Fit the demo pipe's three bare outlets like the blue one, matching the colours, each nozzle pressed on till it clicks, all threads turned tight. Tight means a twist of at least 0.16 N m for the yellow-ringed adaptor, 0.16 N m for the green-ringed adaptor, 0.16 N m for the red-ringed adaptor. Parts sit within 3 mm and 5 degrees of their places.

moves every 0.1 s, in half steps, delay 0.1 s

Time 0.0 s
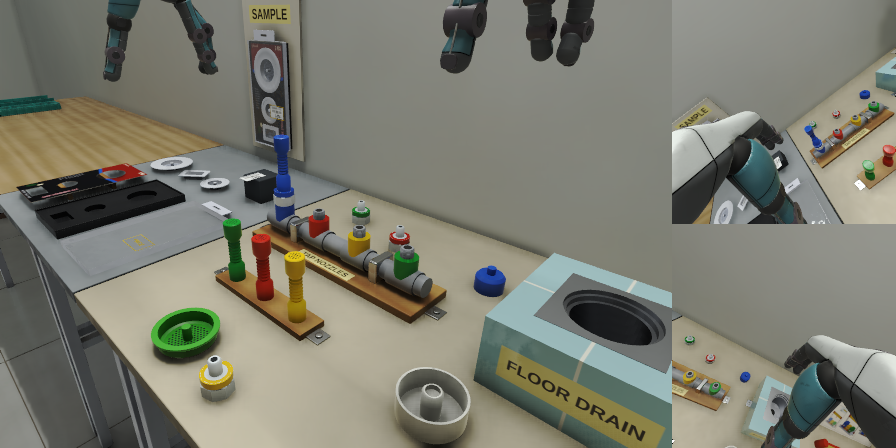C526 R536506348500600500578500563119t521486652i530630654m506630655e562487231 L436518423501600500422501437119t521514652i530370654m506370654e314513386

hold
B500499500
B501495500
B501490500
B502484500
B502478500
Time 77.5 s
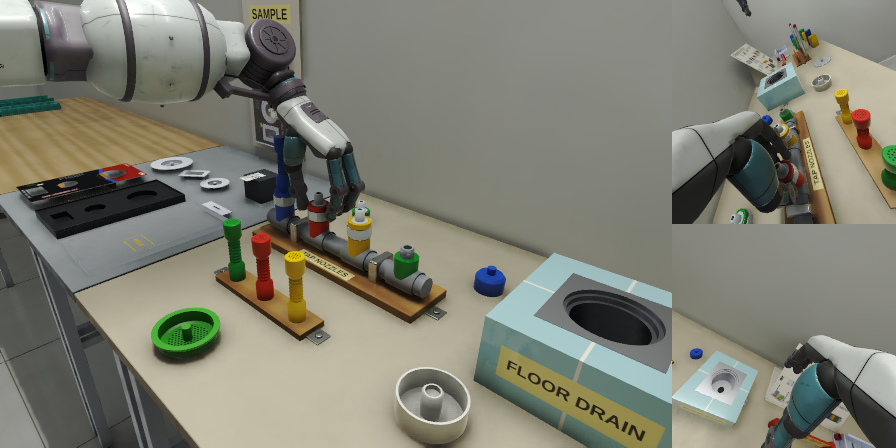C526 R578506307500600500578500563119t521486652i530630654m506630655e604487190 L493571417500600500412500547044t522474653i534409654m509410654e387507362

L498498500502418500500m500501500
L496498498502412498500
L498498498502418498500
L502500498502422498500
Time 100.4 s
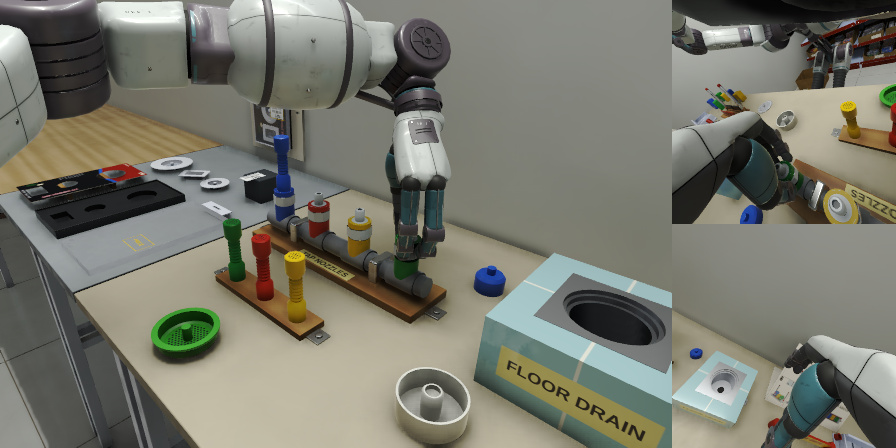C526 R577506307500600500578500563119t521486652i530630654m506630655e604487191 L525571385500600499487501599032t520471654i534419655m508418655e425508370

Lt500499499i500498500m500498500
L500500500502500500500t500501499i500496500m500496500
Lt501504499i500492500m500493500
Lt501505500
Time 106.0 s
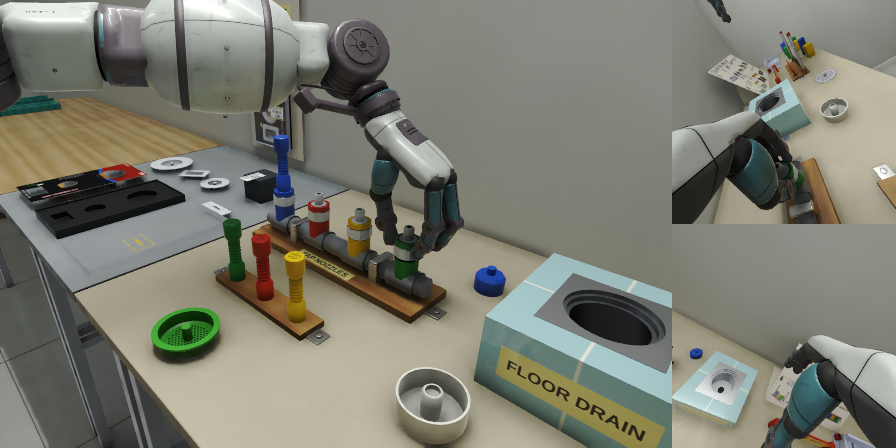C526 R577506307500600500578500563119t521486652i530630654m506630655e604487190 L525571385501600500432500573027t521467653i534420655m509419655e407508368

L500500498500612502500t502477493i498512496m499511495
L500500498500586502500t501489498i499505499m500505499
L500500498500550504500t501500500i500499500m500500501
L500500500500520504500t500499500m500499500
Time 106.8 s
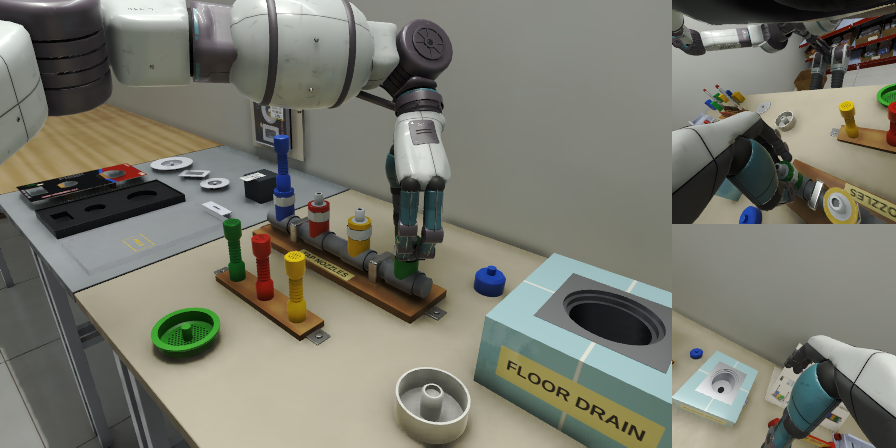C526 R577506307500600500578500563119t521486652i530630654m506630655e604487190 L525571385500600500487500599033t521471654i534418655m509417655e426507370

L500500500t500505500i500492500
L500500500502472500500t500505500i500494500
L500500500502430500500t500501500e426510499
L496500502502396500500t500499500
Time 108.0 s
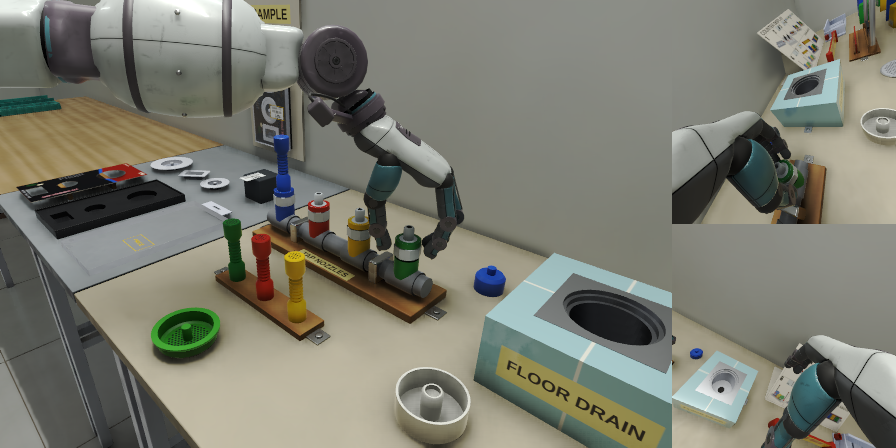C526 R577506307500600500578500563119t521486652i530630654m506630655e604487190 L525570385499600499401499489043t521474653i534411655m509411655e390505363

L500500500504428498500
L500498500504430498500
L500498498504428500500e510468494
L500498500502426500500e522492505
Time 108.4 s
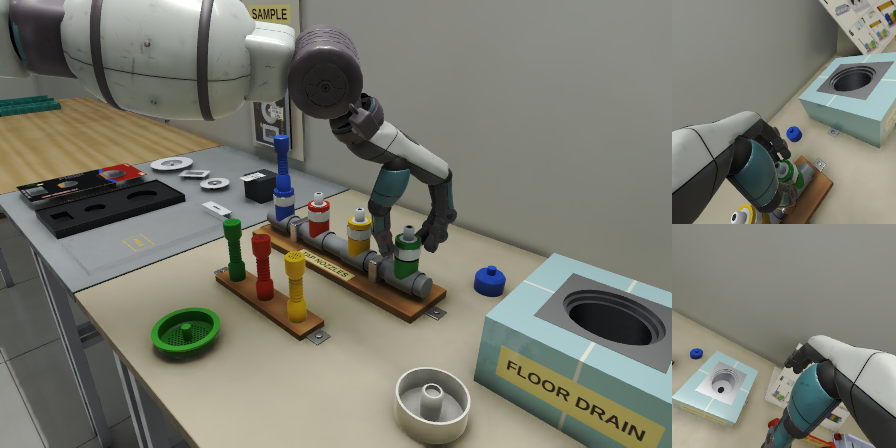C526 R577506307500600500578500563119t521486652i530630654m506630655e604487191 L525570385500600500414499450043t521474653i534411655m509411655e388500361

L502500500502424500500e532496511
L500502502502418500500
L502500500504410500500
L502498500504400500500e598438501
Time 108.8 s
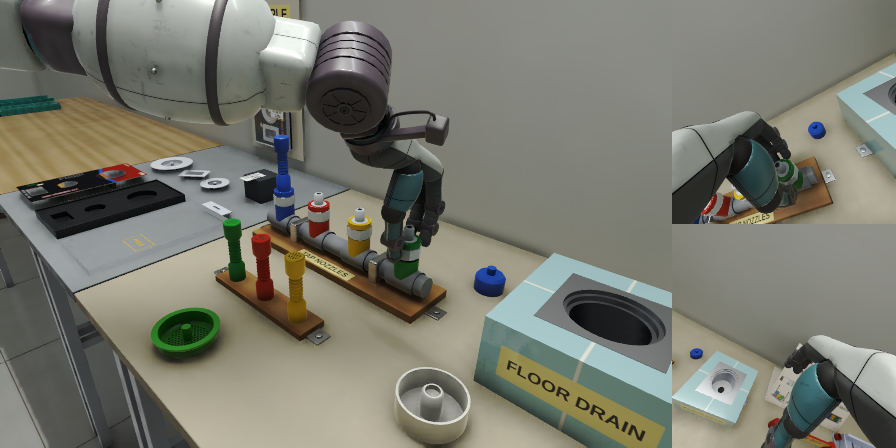C526 R577506307500600500578500563119t521486652i530630654m506630655e604487191 L525571385500600499454499411043t521474653i534411655m509411655e397496362

L502498498504392502500
L502498500502388502500
L502498500502386502500
L502500500502384502500e632466491
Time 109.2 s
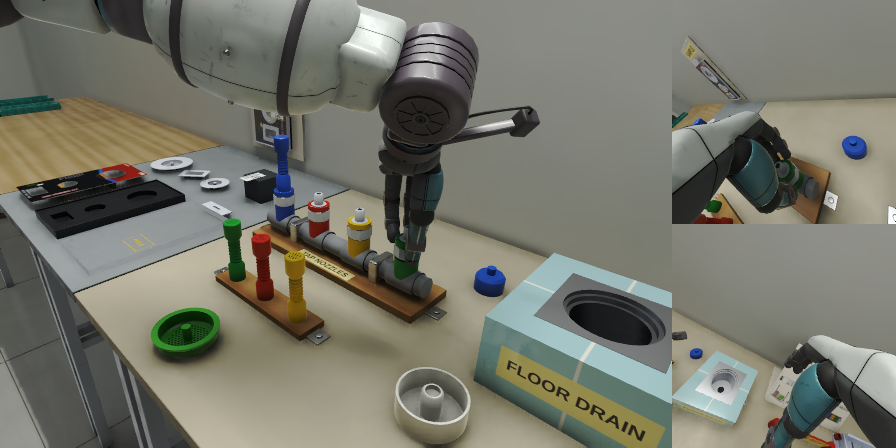C526 R577506307500600500578500563119t521486652i530630654m506630655e604487191 L525571385502600499527499404043t521474653i534411655m509411655e420484361

L500500500502384504500
L502500500502396504500t500497500i500504500m500503500
L502500500502432504500t500494500i500507500m500507500
L500498500500468504500t500491500i500510500m500510500
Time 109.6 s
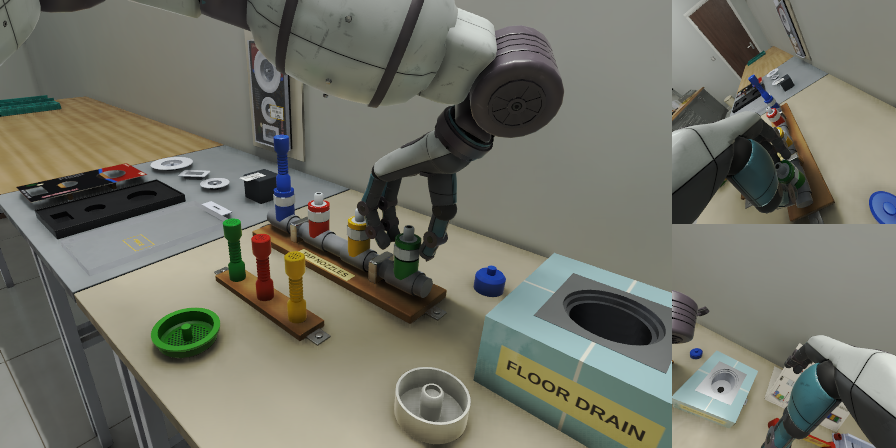C526 R578506307500600500578500563119t521486652i530630654m506630655e604487190 L525571385501600500581499442037t521471653i534414655m509413655e439482360

L498498500500496502500t500489500i500511500m500511500
L498498500500520500500t500501500i500507500e486504502
L498500500500558500500t501493498i499503499m500503498
L500502500500592500500t501482495i498507497m499507496
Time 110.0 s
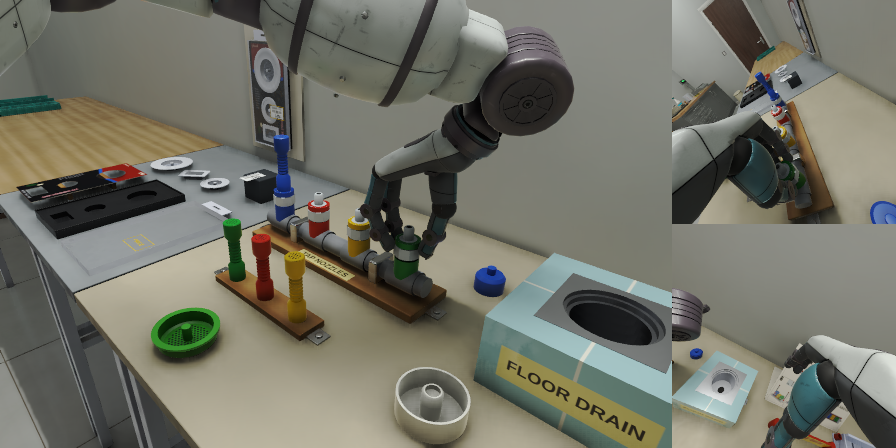C526 R577506307500600500578500563119t521486652i530630654m506630655e604487191 L525571385500600500567500426030t522470654i534420655m509420655e437482360

L500500498498610500500t502471491i498510495m499510494
L498498498498614500500i498512496e378532512
L498498500498614500500t501473492i498514496m500513495
L498498500500614498500
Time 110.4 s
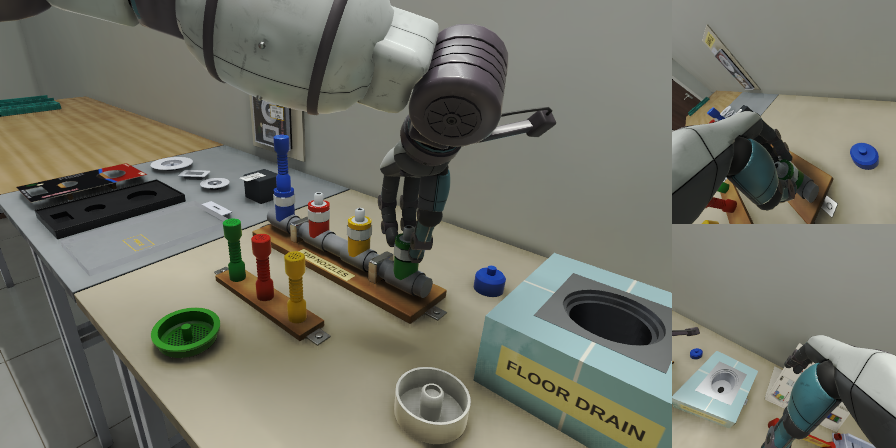C526 R577506307500600500578500563119t521486652i530630654m506630655e604487190 L525571385498600500496500400027t522467653i534420655m509419654e415487362

L498498500498610496500
L498498500498606496500
L498498500498596498500e410554495
L498498500498588498500
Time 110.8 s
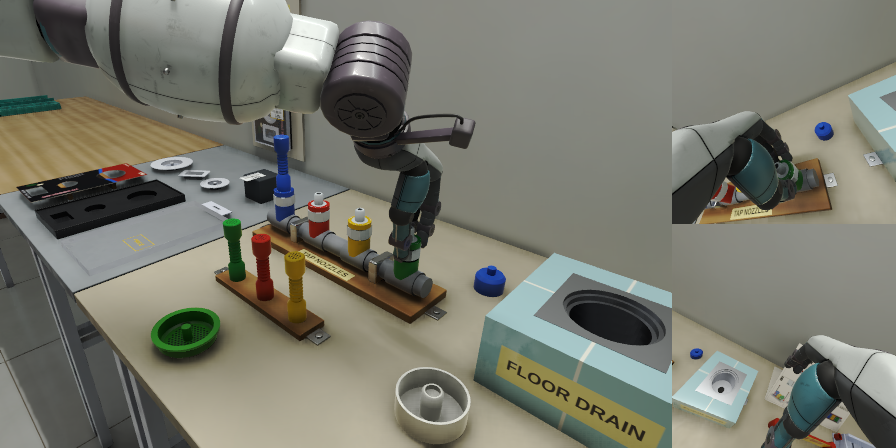C526 R577506307500600500578500563119t521486652i530630654m506630655e604487190 L525571385499600501433500426027t522467653i534420655m509419655e394498362

L500498500498582498500
L500498500498578498500
L498498500498574498500
L498498500496572500500
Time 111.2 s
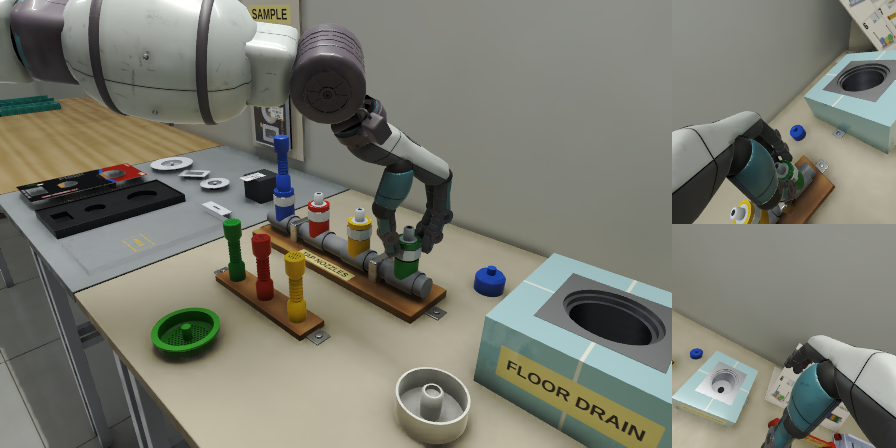C526 R577506307500600500578500563119t521486652i530630654m506630655e604487190 L525571385500600501407500464027t522467653i534420655m509419655e387504362

L500498498496572500500
L500498498496572500500
L500498498498572500500
L500498498498576500500
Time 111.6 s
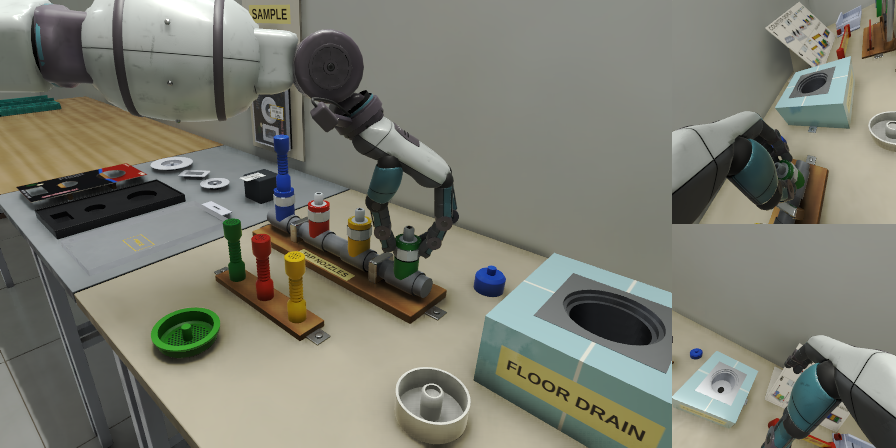C526 R577506307500600500578500563119t521486652i530630654m506630655e604487190 L525571385500600501401500512027t522467653i534420655m509419655e391508364

L500498498498582502500e557512520
L498500500498588502500
L500500500498600502500
L500498500500608502500
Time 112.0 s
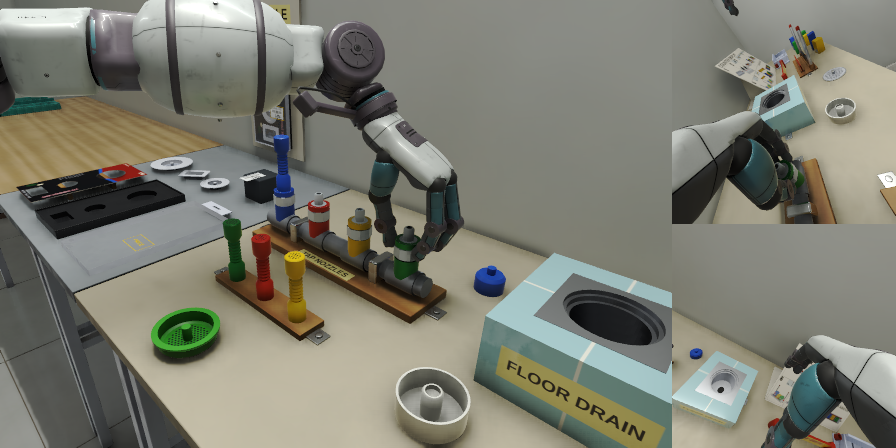C526 R577506307500600500578500563119t521486652i530630654m506630655e604487190 L525571385501600500432500574027t521467653i534420655m509419655e404510368

L500498498500612502500
L500498498500602502500t501483496i499509498m499509497
L500498498500568502500t500496499i500502499m500502499
L500498498500534504500t500500499i500499500m500499500
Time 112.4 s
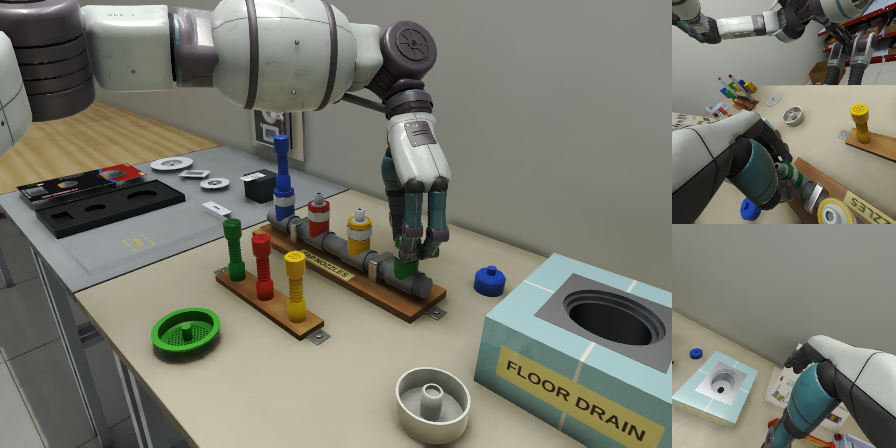C526 R578506307500600500578500563119t521486652i530630654m506630655e604487191 L525571385501600499482501598028t522469653i534420655m509419655e423509370

Lt499500500
Li500499500m500499500
Lt500499500i500498500m500498500
L500500500502500500500t500502500i500496500m500496500
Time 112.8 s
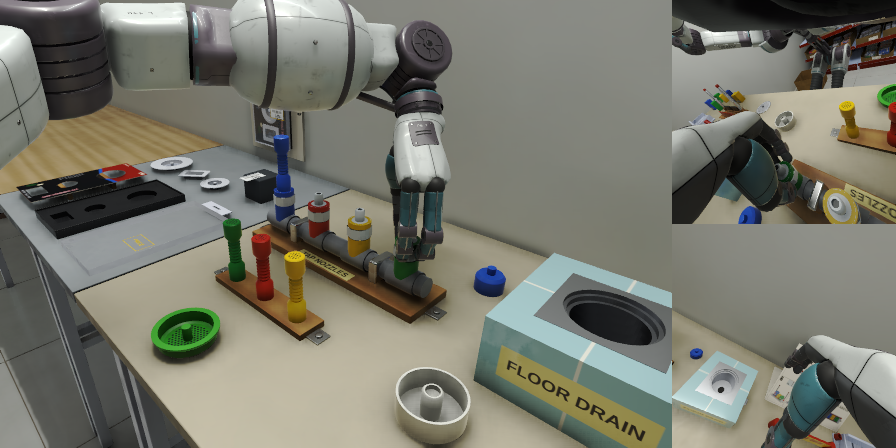C526 R577506307500600500578500563119t521486652i530630654m506630655e604487190 L525571385500600499487501599032t521471654i534419655m509417655e426508370

Lt500505499i500492500m500493500
L500500502502486500500t500505499
L500500502502446500500t500503500
L498500502500408500500t500499500
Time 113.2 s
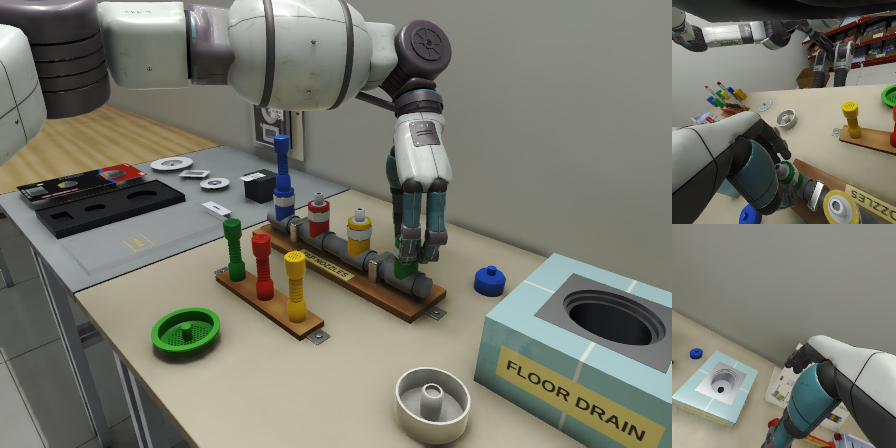C526 R578506307500600500578500563119t521486652i530630654m506630655e604487190 L526571385499600501473499596044t521476653i534411655m509411655e422508370

L494500500500390498500
L496498500500388498500
L498498498502396498500e393508480
L502498498502406498500
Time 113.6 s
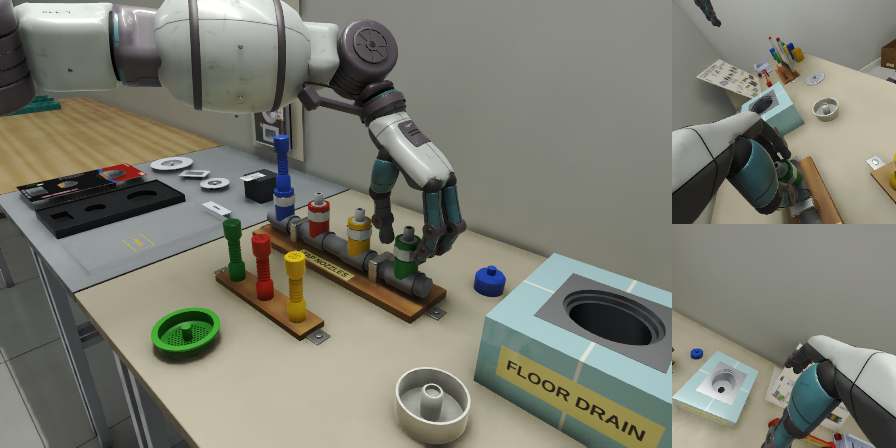C526 R577506307500600500578500563119t521486652i530630654m506630655e604487190 L525571385498600500415498553043t521474653i534411655m509410655e401508367

L500500498502414496500
L500500500502422496500
L500500500502426496500
L500500500502428498500
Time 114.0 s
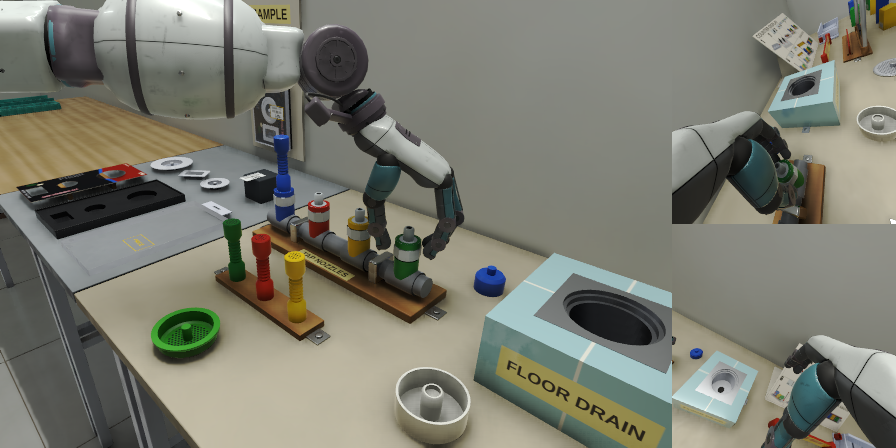C526 R577506307500600500578500563119t521486652i530630654m506630655e604487190 L525571385499600500400499501043t521474653i534411655m509410655e390507363

L500500498502428498500e482478487
L500500498502430500500
L500500498502430500500e506474494
L500500500502426500500e518478499
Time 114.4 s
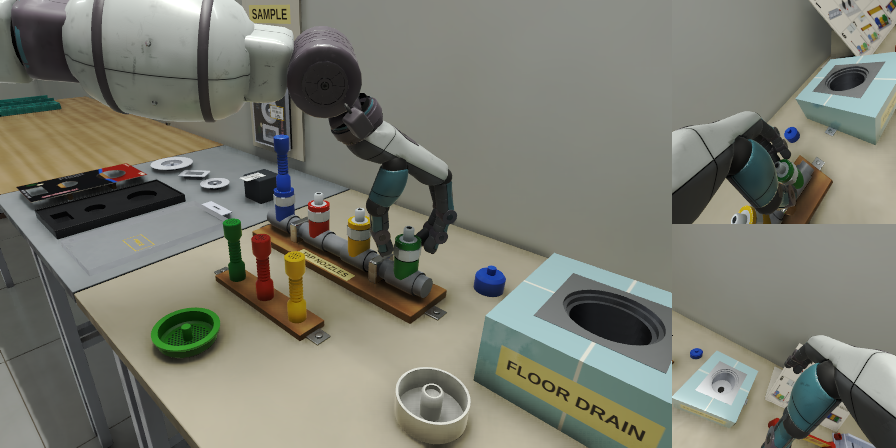C526 R577506307500600500578500563119t521486652i530630654m506630655e604487190 L525571385500600499411499454043t521474653i534411655m509410655e388502361

L500500500504422500500
L502500500504418500500e548458502
L502500498504412500500
L502502498502404502500
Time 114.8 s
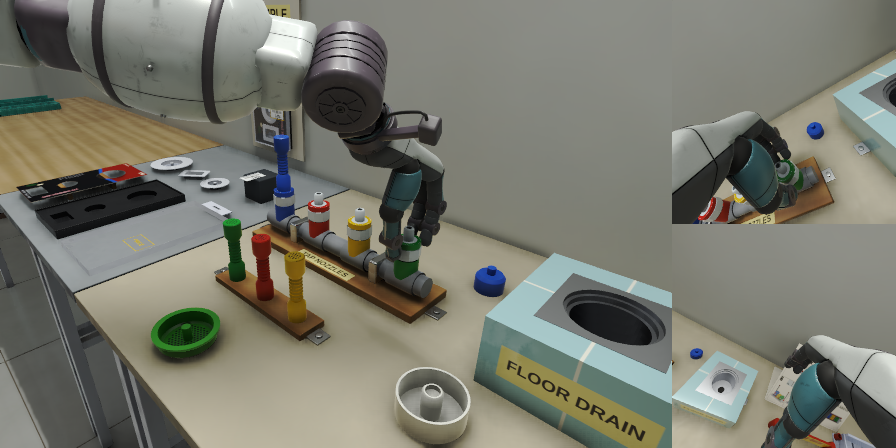C526 R577506307500600500578500563119t521486652i530630654m506630655e604487191 L525571385501600499456500410043t521474653i534411655m509410655e396495361

L502500500502394502500e616432498
L502498500502388502500
L502500500504386502500
L500500500502386504500
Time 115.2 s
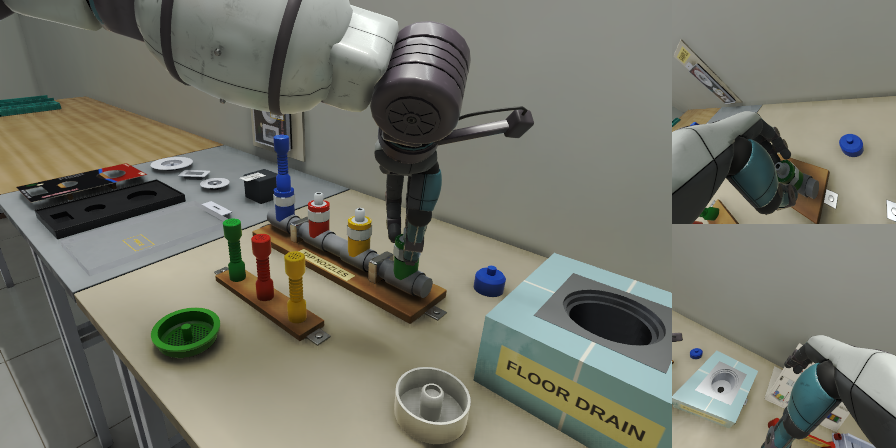C526 R577506307500600500578500563119t521486652i530630654m506630655e604487191 L525571385502600499521499402043t521474653i534411655m509410655e419483361

L500502498502386504500
L502500498500388504500i500502500m500502500e614494492
L502500498500418504500t500495501i500506500m500506500
L502500500500456504500t500492501i500509500m500509500
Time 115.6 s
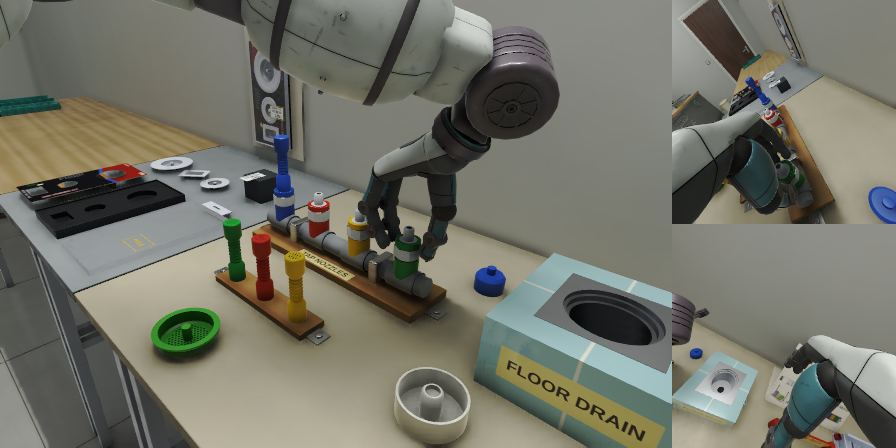C526 R578506307500600500578500563119t521486652i530630654m506630655e604487190 L525571385501600500580499440040t521473653i534413655m509413655e439481359

L498500500500490502500t500489500i499510500m500510500
L498500500500512502500t500489500i499511500m500511500
L498500500500548502500t501495498i499502499m500503498
L500502500500586502500t501484495i499505497m500506496
